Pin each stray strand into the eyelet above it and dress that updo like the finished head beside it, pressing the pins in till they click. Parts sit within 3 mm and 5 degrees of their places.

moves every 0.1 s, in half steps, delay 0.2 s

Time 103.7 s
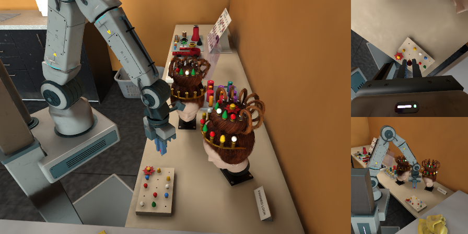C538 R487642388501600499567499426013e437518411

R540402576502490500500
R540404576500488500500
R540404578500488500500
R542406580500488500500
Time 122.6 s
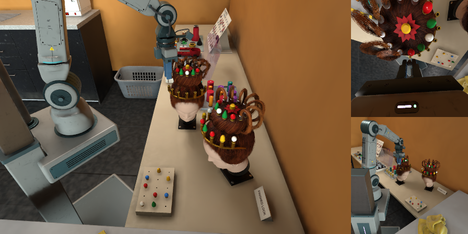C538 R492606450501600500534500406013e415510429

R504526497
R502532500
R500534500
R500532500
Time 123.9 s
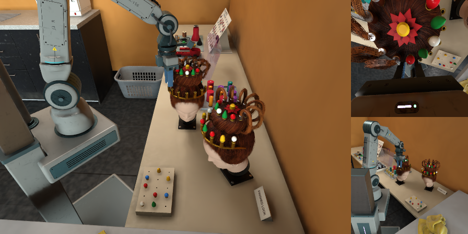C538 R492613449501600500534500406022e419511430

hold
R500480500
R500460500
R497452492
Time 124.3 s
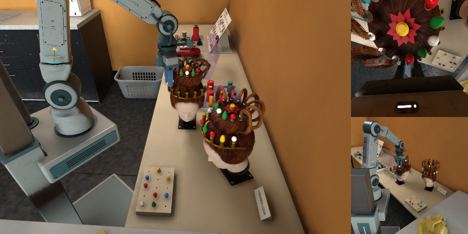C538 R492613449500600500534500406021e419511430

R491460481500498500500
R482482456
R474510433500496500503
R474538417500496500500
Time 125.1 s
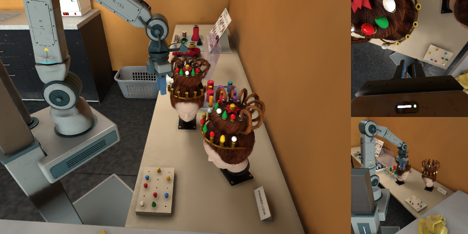C538 R485613428501600501539500408024e410509426

R487590423500486500500
R489592427500488500500
R490594429498488500500
R493598434498490500500
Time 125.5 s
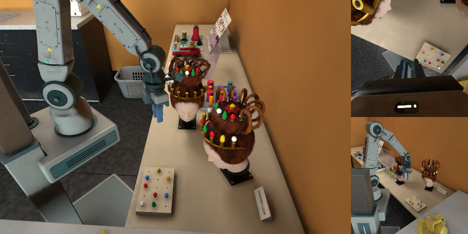C538 R482632411500600501547500412024e420511424

R495602438500492500500
R498602443500492498500
R500596453500494498500
R501578469
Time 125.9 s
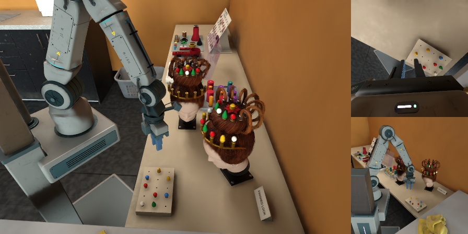C538 R481654397500600500553500415024e439518417

R501554484498498500500
R499528494
hold
R500500500
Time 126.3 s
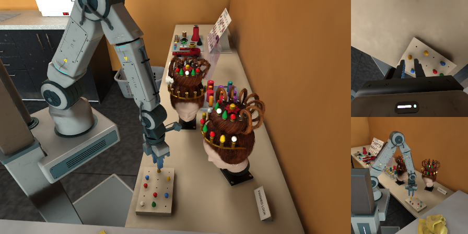C538 R482669391500600500555500417024e453528407

hold
R500502502
R500516500
R502530500502500500500
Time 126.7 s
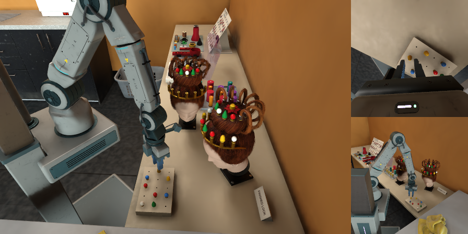C538 R482669391500600500555499417024e454529407

R504536497
R502534500
R500520500
hold
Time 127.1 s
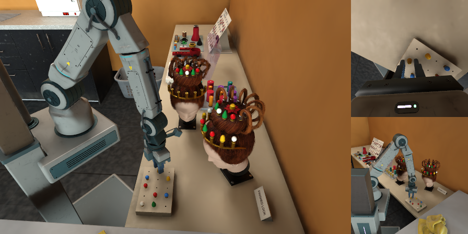C538 R482676391500600500556500417024e458533404

R500500500
R500500502500500500476
hold
hold
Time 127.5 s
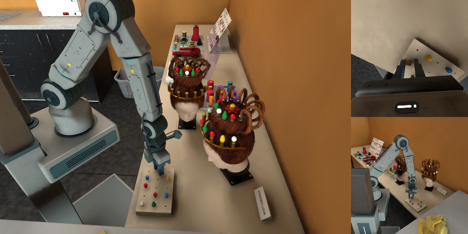C538 R482677391501600500555500417024e460535403

hold
hold
hold
hold
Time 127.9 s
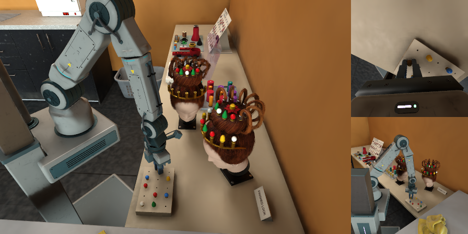C538 R482677391500600500555500417014e460535403

hold
R500478500
R500450500
R501420508
R503400520500498500500
R508388535500496500500
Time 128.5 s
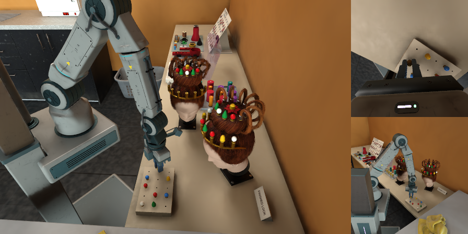C538 R482672391501600500555500417014e456531405

R510386547500496500500
R515388552500494500500
R516390558500492500500
R519394564500492502500
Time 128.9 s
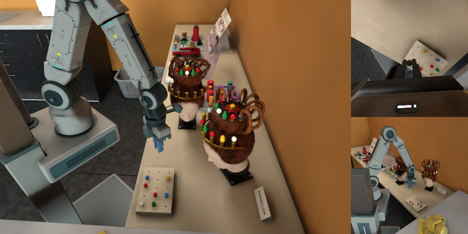C538 R483649398501600500557499418014e438518417

R520398570500492502500
R523402573500492500500
R522406579500492500500
R525414585500492500500
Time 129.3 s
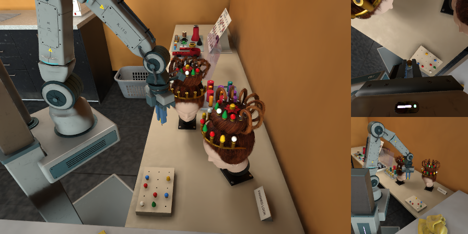C538 R487626411501600500562499421013e421511423

R528424591500494500500
R526444589502496502500
R522468581502496502500
R518498558
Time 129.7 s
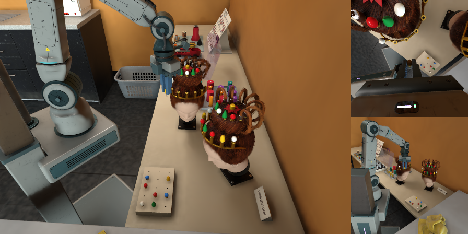C538 R492607429501600499566499425013e413510426

R512518532
R504518513
hold
hold
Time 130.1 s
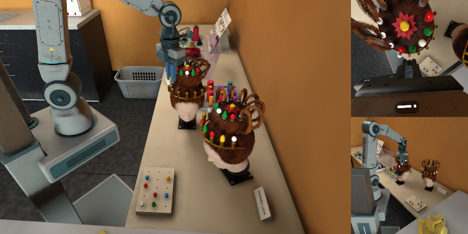C538 R495605442500600500567500426013e417510428

hold
R501510496
R501518496
R502528498
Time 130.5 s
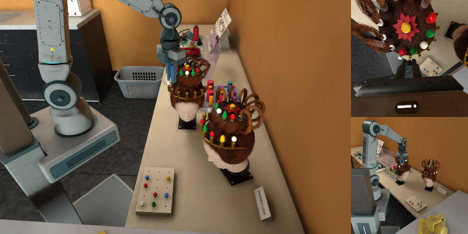C538 R495606443500600500567500426013e417510428

R502534500
R502534500500500498500
R500530500
R500520500
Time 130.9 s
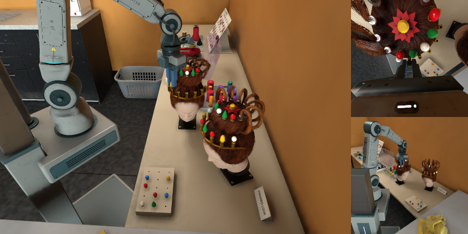C538 R496611442500600500567500426014e420511429

hold
hold
R500506500
R500500500500500502510
R500498500500500500508
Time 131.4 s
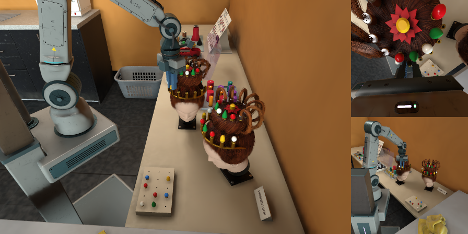C538 R496614442502600500567499426013e421511429

hold
hold
hold
hold
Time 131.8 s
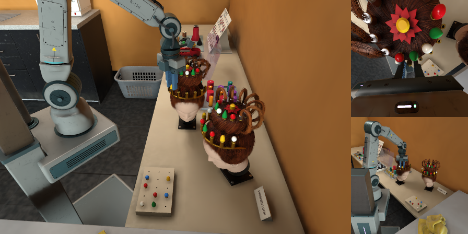C538 R495614442501600500567499426021e420511429

R500476500
R500456498
R496452489
R489464473
R478492445500498502500
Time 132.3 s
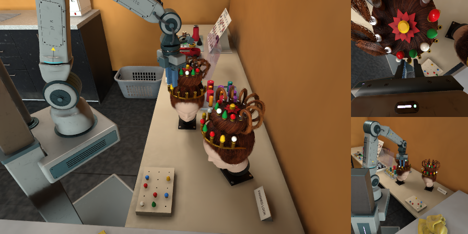C538 R496609442502600500567499426021e418511428

R468520420500496502503
R463544405500496500500
R461558401498496500500
R461570401498494500500
